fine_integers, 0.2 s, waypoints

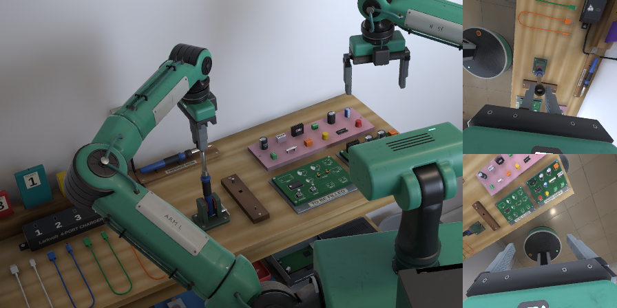R 575 -62 334, 0 0 -100, 0 -100 0, 110. L 572 340 243, 0 0 -100, 94 35 0, 21. Base. Camera -838 337 1283, 79 -4 -61, -11 -99 -8
57481,-6176,33445,31408,-8,-11,11000,57166,33958,24344,-17835,-25809,-32,2131,0,0,0

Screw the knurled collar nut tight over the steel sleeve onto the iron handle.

57449,-6166,33458,31418,-9,3,11000,57104,33993,22383,-17838,-25799,-17,1590,38,11,0
